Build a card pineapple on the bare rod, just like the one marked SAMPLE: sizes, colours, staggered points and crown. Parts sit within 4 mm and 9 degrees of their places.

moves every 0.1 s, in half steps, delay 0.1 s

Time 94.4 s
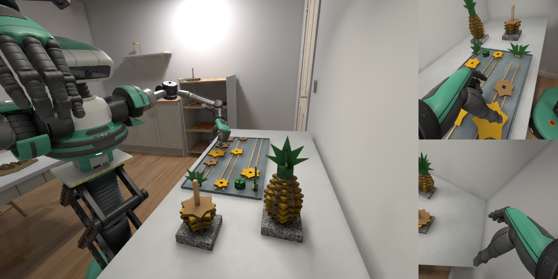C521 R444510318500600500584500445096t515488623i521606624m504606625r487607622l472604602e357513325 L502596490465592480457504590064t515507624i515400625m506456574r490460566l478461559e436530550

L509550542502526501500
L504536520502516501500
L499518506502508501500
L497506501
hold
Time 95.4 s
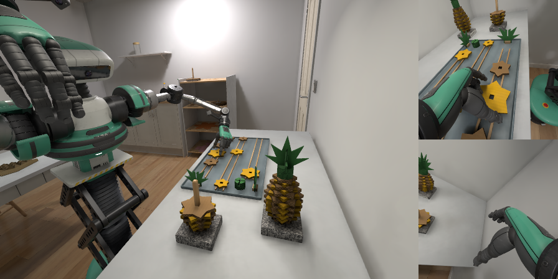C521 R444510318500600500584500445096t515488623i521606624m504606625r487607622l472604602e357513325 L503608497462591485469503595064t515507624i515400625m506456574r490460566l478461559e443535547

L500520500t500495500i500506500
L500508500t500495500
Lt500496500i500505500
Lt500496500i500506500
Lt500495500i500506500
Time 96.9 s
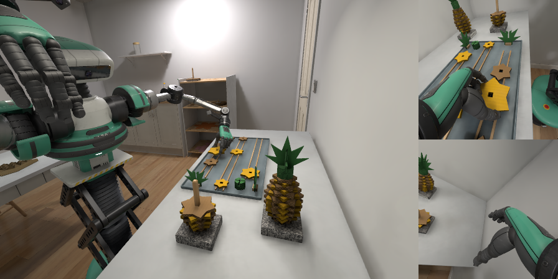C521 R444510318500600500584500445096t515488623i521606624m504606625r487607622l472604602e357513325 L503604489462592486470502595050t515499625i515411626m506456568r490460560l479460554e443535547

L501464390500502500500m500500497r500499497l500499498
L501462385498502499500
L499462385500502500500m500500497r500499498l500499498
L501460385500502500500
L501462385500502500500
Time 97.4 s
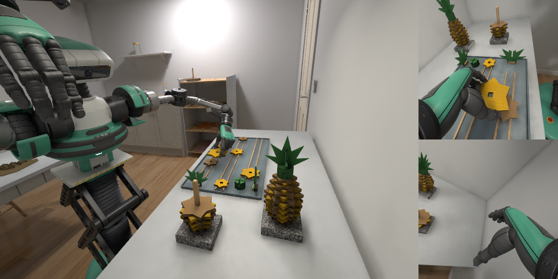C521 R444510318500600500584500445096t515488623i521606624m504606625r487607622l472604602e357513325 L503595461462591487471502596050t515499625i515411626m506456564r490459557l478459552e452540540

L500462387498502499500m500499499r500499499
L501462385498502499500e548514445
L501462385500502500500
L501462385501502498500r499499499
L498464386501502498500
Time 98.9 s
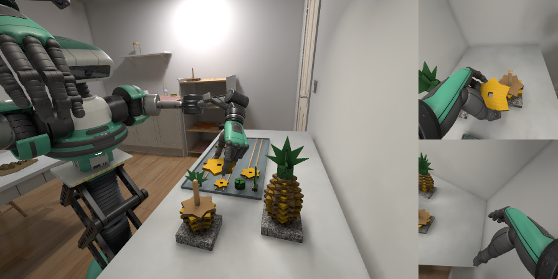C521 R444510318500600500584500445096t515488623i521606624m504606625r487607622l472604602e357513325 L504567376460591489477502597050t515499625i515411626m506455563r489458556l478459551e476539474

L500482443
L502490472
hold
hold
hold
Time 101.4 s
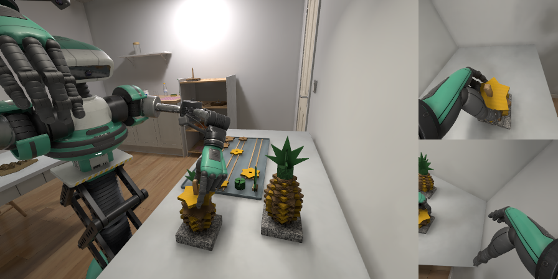C521 R444510318500600500584500445096t515488623i521606624m504606625r487607622l472604602e357513325 L487585364460591489478502597050t515498625i515411626m506455563r489458556l478459551e474547472

L500524500t500497500i500503500e500504500
L500510500t500501500i500499500
L499502502t500501500i500499500
Lt500502500i500498500
Lt499502500i500498500
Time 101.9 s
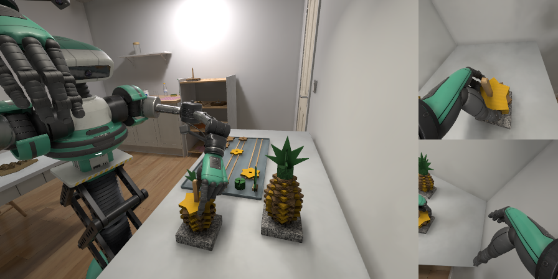C521 R444510318500600500584500445096t515488623i521606624m504606625r487607622l472604602e357513325 L487588364461591489478502597053t516500625i515409625m506455563r489458556l478459551e474548472

Lt499507500i500493500m500500502r500501501l500501501
Lt499509499i500490499m500501506r501503503l500501504
Li500492500r500502506l500501503
Li500497500m500500506r500501505l501502504
L500492500t500501500i500501501m500500506l501502503
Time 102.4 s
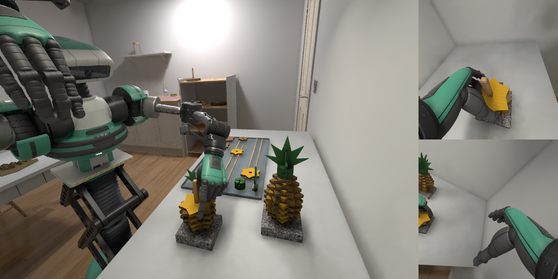C521 R444510318500600500584500445096t515488623i521606624m504606625r487607622l472604602e357513325 L487588364461591489478502597067t515509624i515398625m506456569r490460561l478460555e474548472

L502478501t500499501r500500502l501501503
L515472505498494499500t500497500r500500502
L536482513498488499500t500497500m500500501r500500502l501500502
L555496534500480500500t500499500r500500502
L564504561500470500500r500500502l500500502
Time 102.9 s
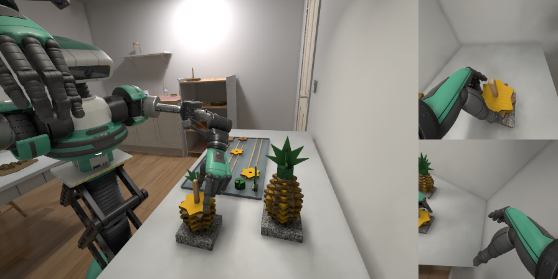C521 R444510318500600500584500445096t515488623i521606624m504606625r487607622l472604602e357513325 L493584367462591486471502596063t515506624i515400626m506456574r490460564l479461559e475546475

L555506590500464500500e509490599
L535508609500464500500
L518508617500466500500
L511510618500468500500
L511510618501468503500
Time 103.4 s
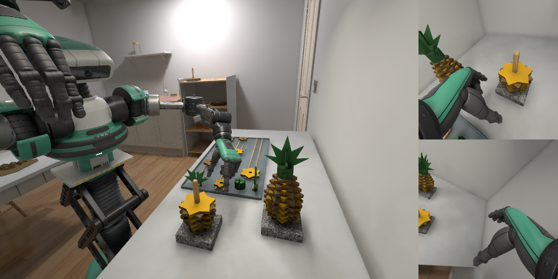C521 R444510318500600500584500445096t515488623i521606624m504606625r487607622l472604602e357513325 L502586392469592475443503582063t515507624i515400626m506456574r490460566l478461560e474545503

L513510619501468503500
L513510619501468503500
L511510618502468501500
L511508618502468501500
L511508618500468500500
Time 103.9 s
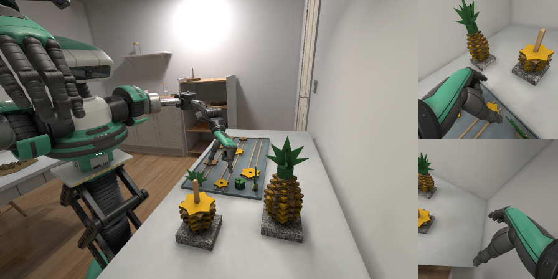C521 R444510318500600500584500445096t515488623i521606624m504606625r487607622l472604602e357513325 L505589421476591467422503563063t515507624i515400626m506456574r490460566l478461560e462542529

L513510619499468502500
L514510617501468503500
L512510616502468501500
L512508616502468501500
L511510618500468500500e425478547
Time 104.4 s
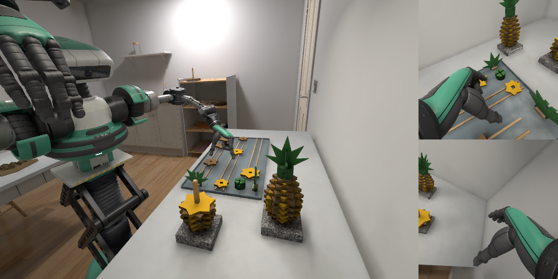C521 R444510318500600500584500445096t515488623i521606624m504606625r487607622l472604602e357513325 L509591451486591462408503539063t515507624i515400626m506456574r490460566l478461560e443536547

L512510616500468500500e422482543
L512508616500468500500
L512510616501466503500
L514510617501466503500
L512510616502468501500
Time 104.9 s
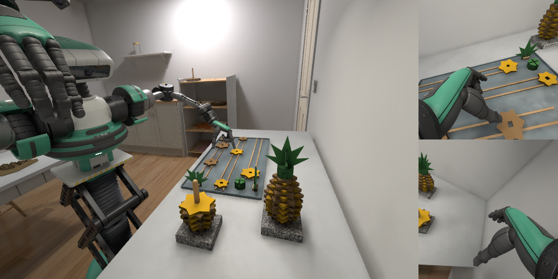C521 R444510318500600500584500445096t515488623i521606624m504606625r487607622l472604602e357513325 L512593480497591459401502511063t515507624i515400626m506456574r490460566l478461560e425531555

L514510617500468500500e443488513
L512510616500466500500e449492509
L514510617500466500500e455494507
L512508616502468501500e460492505
L512510616502468501500
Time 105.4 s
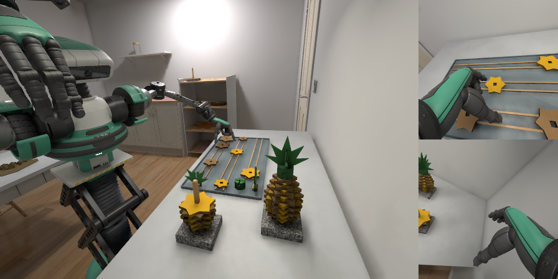C521 R444510318500600500584500445096t515488623i521606624m504606625r487607622l472604602e357513325 L515596509509591460402502483063t515507624i515400626m506456574r490460566l478461560e413528558

L512508616500466500500
L514508617500466500500
L514510617500466500500
L512512612502468501500e490506502
L511516604502468501500
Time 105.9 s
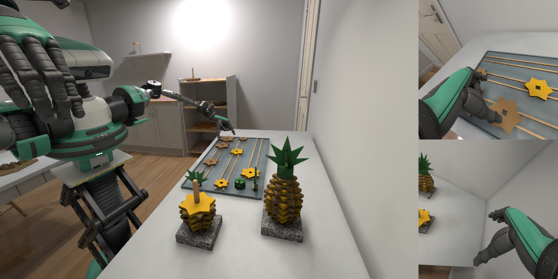C521 R444510318500600500584500445096t515488623i521606624m504606625r487607622l472604602e357513325 L518598539520591464410502456063t515507624i515400626m506456574r490460566l478461560e408527558

L509522584502472501500
L506530554501478498500
L503528526501486498500
hold
L501504503
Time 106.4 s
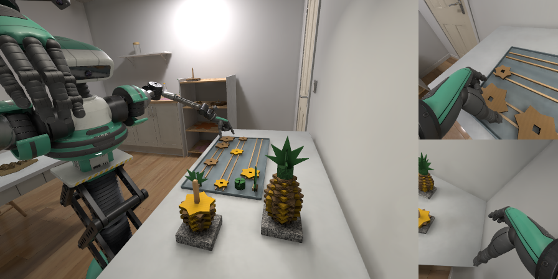C521 R444510318500600500584500445096t515488623i521606624m504606625r487607622l472604602e357513325 L520604551526591467419502442063t515507624i515400626m506456574r490460566l478461560e409529558

hold
hold
L497512501502500501500
L495524502
L495530502502500501500
L497528501t500496500
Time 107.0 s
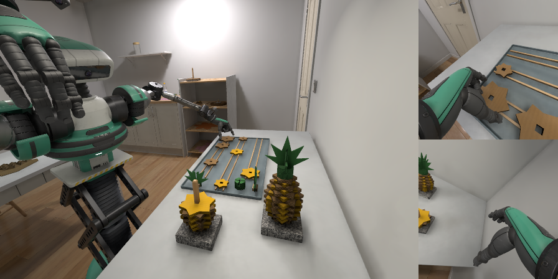C521 R444510318500600500584500445096t515488623i521606624m504606625r487607622l472604602e357513325 L519607552525591468419502442063t515507624i515400626m506456574r490460566l478461560e410530558

L500518500t500494500i500503500
L500510500i500503500
Lt500495500i500502500
Lt500494500i500498499
Lt500499500i500494498
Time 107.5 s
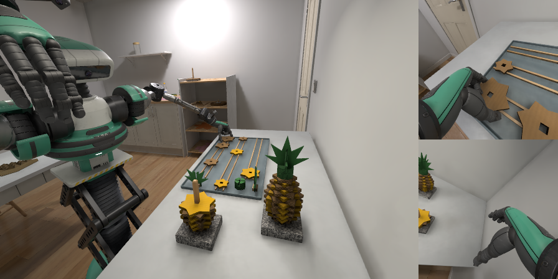C521 R444510318500600500584500445096t515488623i521606624m504606625r487607622l472604602e357513325 L519611552525592469419502442054t515500624i515407627m506456574r490460566l478461560e411531558

Lt500495501i500497500l500500499
Lt500492501i500503501m500500497r500499498l501500498
Lt500487500i500507501r500500497l501500497
L500498500t500489500m500500497
L500494500i500507501m500500497r500500497l501499497
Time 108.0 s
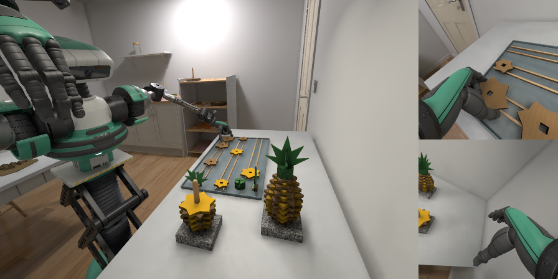C521 R444510318500600500584500445096t515488623i521606624m504606625r487607622l472604602e357513325 L519610552525592469419502442049t515495625i515406627m506456571r490460564l479461558e411531558

L500480496t500489500i500508501m500500497r500500497
L498468486500504500500m500500497l501499498
L495466458500510500500t501490500m500500497r500500497l500500498
L493470430500518500500m500500497l500500498
L490472405500524500500e496500500
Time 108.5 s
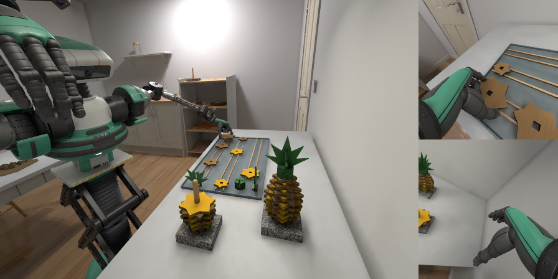C521 R444510318500600500584500445096t515488623i521606624m504606625r487607622l472604602e357513325 L518605546524592468416502445048t515494625i515406627m506456567r490460560l479460554e409528558

L488474393500526500500m500500497r500499498l500499498
L487472386498528499500
L487474386500528500500
L488472384500530500500i501509501m500499499r500499499l500499499
L488472384500530500500e523504498
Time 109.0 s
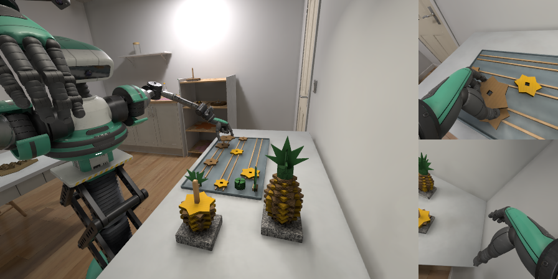C521 R444510318500600500584500445096t515488623i521606624m504606625r487607622l472604602e357513325 L516598519516592464406503465048t515494625i515406627m506456563r490459557l479459552e410528558

L488472384498528499500e528508498
L487472386498528499500r499499499e536510495
L487470386500528500500e543508494
L487472386499528502500e551512491
L487472386499528502500
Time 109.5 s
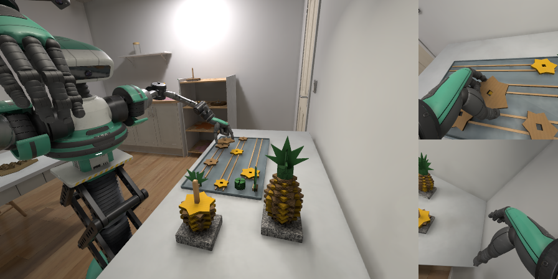C521 R444510318500600500584500445096t515488623i521606624m504606625r487607622l472604602e357513325 L512591490507592461401503489049t515494625i516406627m506455563r490458556l478458551e420530557

L488472384498530499500
L487474386500530500500
L487472386500528500500
L487472386500528500500
L490472385498528499500
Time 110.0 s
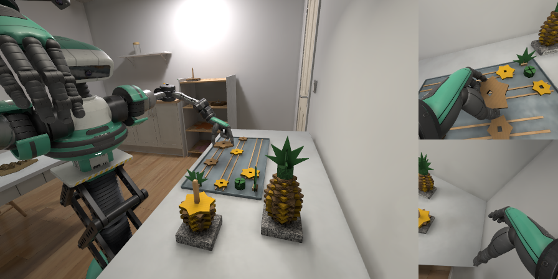C521 R444510318500600500584500445096t515488623i521606624m504606625r487607622l472604602e357513325 L509585461497592461401502514049t515494625i516406627m506455563r490458556l478458551e437534551

L490472385498528499500
L487472386500528500500
L487472386500528500500
L487472386498528499500
L488470384498528499500
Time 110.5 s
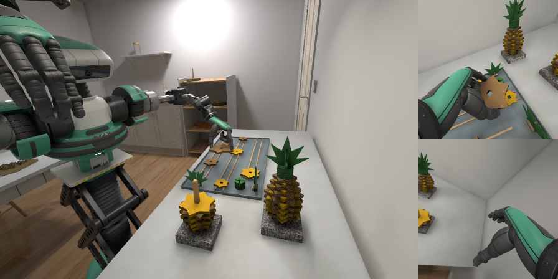C521 R444510318500600500584500445096t515488623i521606624m504606625r487607622l472604602e357513325 L506578432487592462407502538049t515494625i516406627m506455563r490458556l478458551e456539536

L488472384501528498500e568506412
L488470384501528498500e561502407
L487472386498526499500e553498406
L487472386498526499500
L487474386498526499500
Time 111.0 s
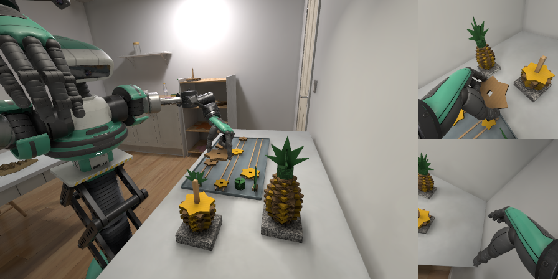C521 R444510318500600500584500445096t515488623i521606624m504606625r487607622l472604602e357513325 L503571403478592466419502559049t515494625i516406627m506455563r490458556l478458551e471540513

L488472388498526499500
L489474396498524499500
L491478416499520497500
L494486442499514497500
L498492472
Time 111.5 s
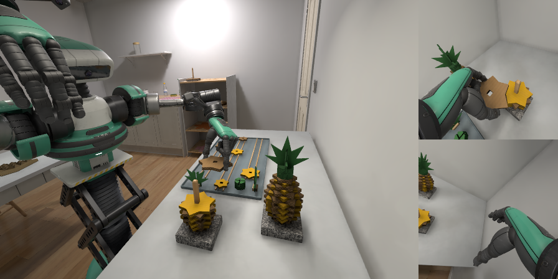C521 R444510318500600500584500445096t515488623i521606624m504606625r487607622l472604602e357513325 L500566378472592472433502574049t515494625i516406627m506455563r490458556l478458551e476539490

hold
L499498502500500500500
Lt502490500i499508501r500499499
hold
L495500496e501492498
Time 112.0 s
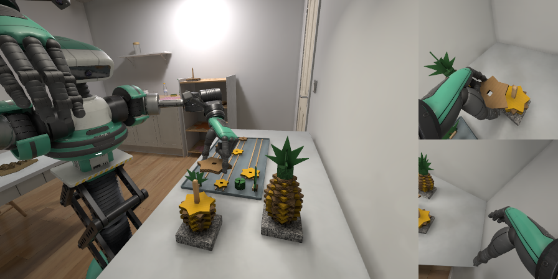C521 R444510318500600500584500445096t515488623i521606624m504606625r487607622l472604602e357513325 L500565376471592472434502575049t516494625i515406627m506455563r490457556l478458551e476539489

L486500487501500498500
L472500476504498497500
L458500467506498496500
L452502462508498497500t499490500i501509501
L452502460507498494500
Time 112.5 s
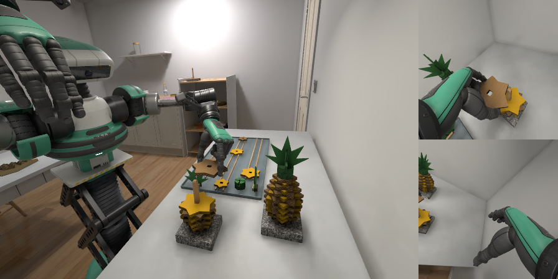C521 R444510318500600500584500445096t515488623i521606624m504606625r487607622l472604602e357513325 L494565371473593475434501575048t516494625i514406626m506455563r490457556l478458551e477537483

L461502466506500496500
L471502477504500497500
L482504487503500499500
L492510494
L498516499
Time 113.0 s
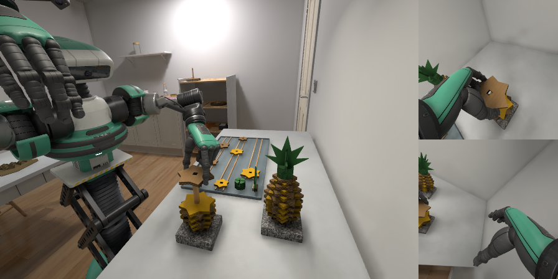C521 R444510318500600500584500445096t515488623i521606624m504606625r487607622l472604602e357513325 L486566365475594478433500575048t515494625i515406626m506455563r490457556l478458551e476536477

L500522500
L500528500e500506504
L499538502e500510504
L499550502e500516504
L499562502
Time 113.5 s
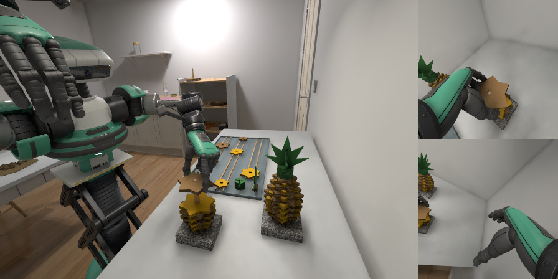C521 R444510318500600500584500445096t515488623i521606624m504606625r487607622l472604602e357513325 L486573365475594478434500575048t515494625i515406626m506455563r490457556l478458551e476539478

L500560500
L502546501
L500528500t500495500i500504501
L499512502t500499500i499500500
L499504502t500501500i500499500
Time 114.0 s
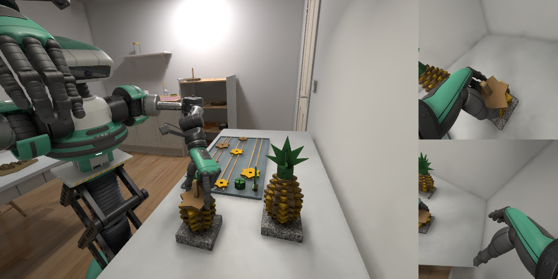C521 R444510318500600500584500445096t515488623i521606624m504606625r487607622l472604602e357513325 L486585365475594478433500575049t515494625i515405626m506455563r490457556l478458551e476543479

L500500500t500502500i500499500
Lt500503500i501499500
L500500500t500503500i500498500
Lt500511500i500494499m500501504r500501504l500501502
Li500494498m500500506l501502506
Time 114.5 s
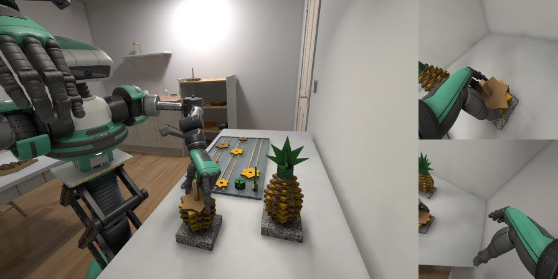C521 R444510318500600500584500445096t515488623i521606624m504606625r487607622l472604602e357513325 L486585365475594478433500575054t515498625i515402626m506455563r490457556l478458551e476543479

Lm500500506r500502507l500501504
L500496500t500498500i500501500m500501508r500502508l501501506
L502486501t500496500i500502500m500501506
L505474504500498500500r500500503
L519476520500496500500t500497500
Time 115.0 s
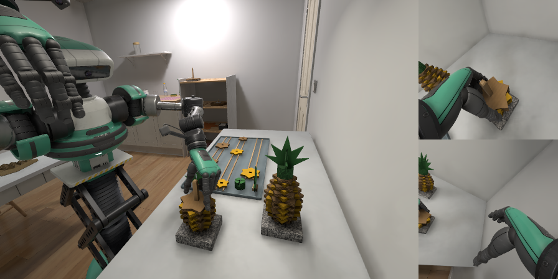C521 R444510318500600500584500445096t515488623i521606624m504606625r487607622l472604602e357513325 L487584365475594478433500575057t515503625i515405627m506457574r490460566l479461559e476543479

L536488537499494502500t500497499
L555496561497490501500i500496498e502496556
L567496578497486501500t499500500i500494499e500494571
L569494592497484501500t500495501i500501500m500500499r500500499l500500499e496496580
L565492597497484501500t500499500i500497498m500500501r500501500l500500501e490498582
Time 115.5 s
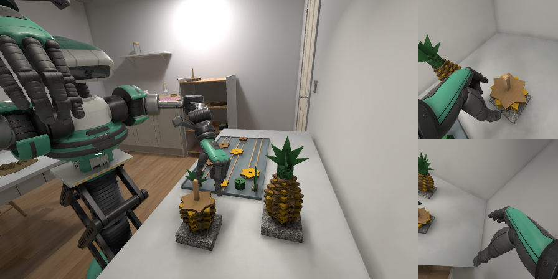C521 R444510318500600500584500445096t515488623i521606624m504606625r487607622l472604602e357513325 L498581378477594475427501569054t515500624i515405627m506457574r490460566l479461559e476542493

L562492600497484501500r500501500e486496582
L562490600497484501500t500502500i500494498m500500501r500500501
L563492600499484502500t500502500
L563492600499484502500t500501500
L563492600497484501500
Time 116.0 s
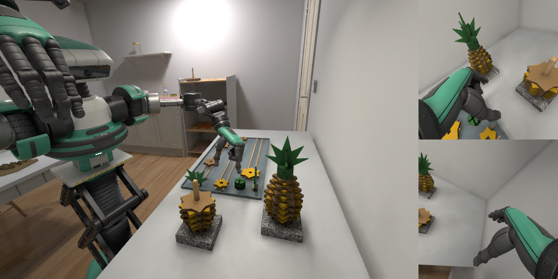C521 R444510318500600500584500445096t515488623i521606624m504606625r487607622l472604602e357513325 L514579403480593470418501558053t515500625i515407627m506457575r490460567l479461560e471541512

L562498600497484501500t500497500m500500499r500500499l500500499
L562512598497484501500t500492501i499500500m500500497r500500497l500500498
L560528594497482501500t500488501i500504501l501500497
L555552585496480503500t500489500i500505500m500500497r500500497
L548568576497480501500m500500497r500500497l501499497e482504529
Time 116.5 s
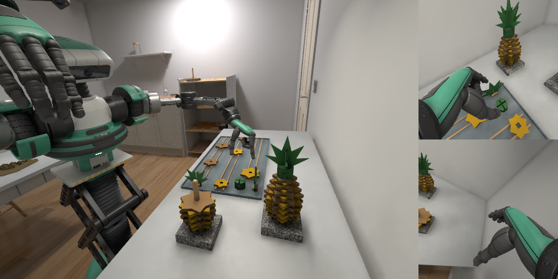C521 R444510318500600500584500445096t515488623i521606624m504606625r487607622l472604602e357513325 L529582427485592465411502545043t515491625i515409628m506457572r490460564l479461558e465542525

L538584560497482501500t500510499i500492497m500500503r500500502l500500502
L528588544497484501500i500493498r500500503
L517578530499488502500i500493499l500501503
L509554518500490500500i500501500
L504528506t500502500
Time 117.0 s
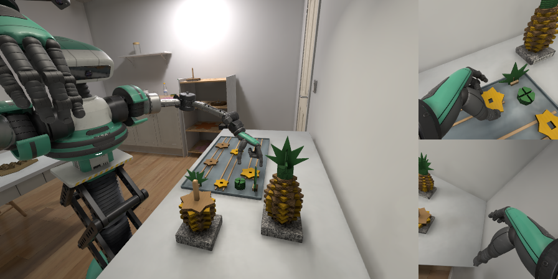C521 R444510318500600500584500445096t515488623i521606624m504606625r487607622l472604602e357513325 L537601439488591461406502533053t515498624i515404626m506457575r490460566l479461559e463545527

hold
L500500500
hold
hold
L502514501
L502528501
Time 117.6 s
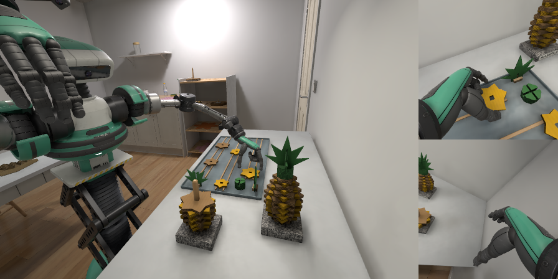C521 R444510318500600500584500445096t515488623i521606624m504606625r487607622l472604602e357513325 L538604440489591461405502531053t515500624i515407626m506457575r490460566l479461559e463545527

L502536501
L501528498t500497500
L500518500t500495500i500503500
L500508500
L500502500t500495500
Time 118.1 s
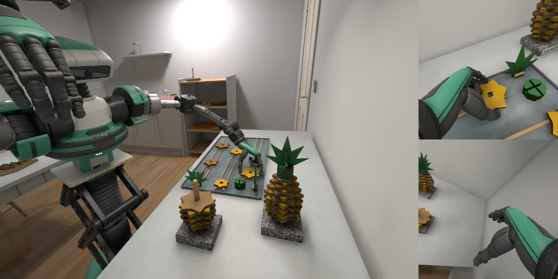C521 R444510318500600500584500445096t515488623i521606624m504606625r487607622l472604602e357513325 L538611440489592461405502531048t515496624i515409626m506457575r490460566l479461559e464547526

Lt500495500i500503500
hold
Lt500496500i500503500
Lt500501500i500498500
Lt500497500i500502500m500500499
Lt500492500i500507500m500500497r500499498l500500498
L500494500t500488500i500511500r500500497l501500497
L500478500m500500497
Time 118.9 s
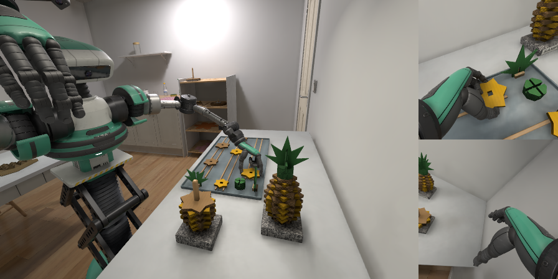C521 R444510318500600500584500445096t515488623i521606624m504606625r487607622l472604602e357513325 L538611440489592461405502531041t515491624i515412626m506456573r490460565l479461558e464547526

L498456499t501489499i501511500m500500497r500500497l501499497
L494430493i501512500m500500497r500500497
L487412485m500500497l500500498
L478400472m500500497r500500497l500500498
L466402460e503474499
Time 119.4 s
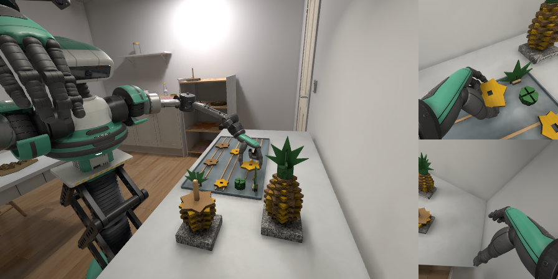C521 R444510318500600500584500445096t515488623i521606624m504606625r487607622l472604602e357513325 L537596438489591461405502531040t515490624i515412626m506456568r490460561l479460555e463543528

L456414444m500500497r500499497l500499498
L447428433
L439446423m500500497l500499498
L435456417m500499498r500499499
L432468415
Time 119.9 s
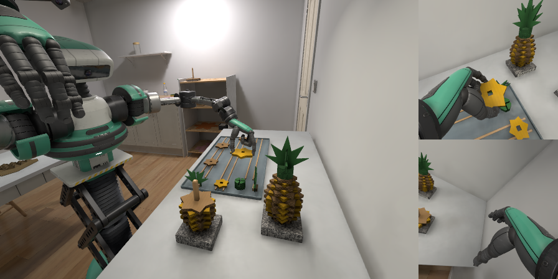C521 R444510318500600500584500445096t515488623i521606624m504606625r487607622l472604602e357513325 L524578422489591461405502531040t515490624i515413626m506456564r490459557l478459552e466540523

L430472414e526492455
L430474414m500499499r499499499l500499499
L431474412
L431472412
L432474413
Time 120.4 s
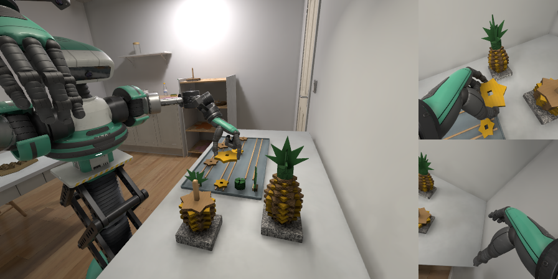C521 R444510318500600500584500445096t515488623i521606624m504606625r487607622l472604602e357513325 L507571400489591461405502531041t515490624i515413626m506455563r490458556l478458551e473539508

L434476418501500498500
L438478425e514486427
L451482439
L467486458
L483494479
